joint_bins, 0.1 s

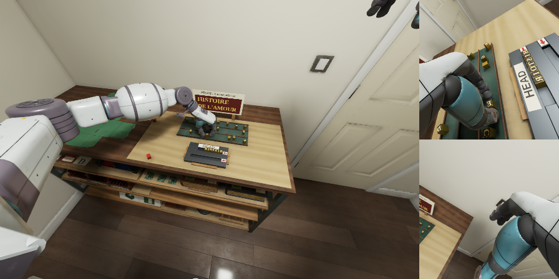R joints 113 56 -55 108 -102 105 -134, 631 -290 583, 0 0 -100, 100 0 0, 119, tips 21 -14 152, 30 130 154, 6 130 155. L joints 87 46 -86 88 104 -51 -46, 719 146 47, 0 0 -100, -22 98 0, 11, tips 22 -36 153, 23 -80 155, 8 -54 93. Torso joints 531. Base. Head 12 47. Camera 153 16 626, 66 14 -74, 20 -98 0

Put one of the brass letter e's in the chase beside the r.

128 128 128 128 128 128 128 255 128 128 128 128 128 128 128 128 128 128 128 128 128 128 128 129 10 128 126 128 129 130 128 128 128 128 128 128 128 128 128 128
